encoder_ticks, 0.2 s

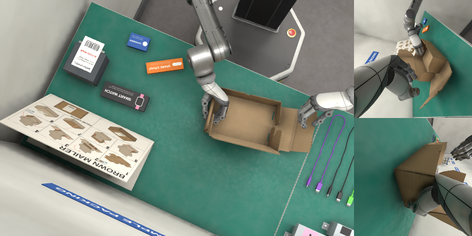R joints 3 14 -34 109 19 -45 -79, 573 -75 32, 82 -4 -57, -5 99 -13, 3, tips 17 41 133, 24 61 133, 7 61 133, -11 60 131. L joints -6 51 -24 135 42 -39 -44, 489 233 145, 64 -5 -77, -16 97 -19, 25, tips 15 -30 134, 25 -72 136, 7 -72 135, -11 -72 131. Torso joints 825. Base. Camera 788 -110 1414, -13 -5 -99, -34 94 0
2079,2213,1666,3288,2263,1531,1144,3,17,41,133,24,61,133,7,61,133,-11,60,131,1981,2631,1772,3586,2526,1607,1546,25,15,-30,134,25,-72,136,7,-72,135,-11,-72,131,825,0,0,2048

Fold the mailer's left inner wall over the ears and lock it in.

2073,2209,1664,3269,2256,1562,1131,0,21,76,114,22,45,126,6,55,130,-11,57,130,1952,2729,1812,3543,2721,1742,1484,28,15,-29,134,25,-73,136,7,-73,135,-11,-73,131,825,0,0,2048
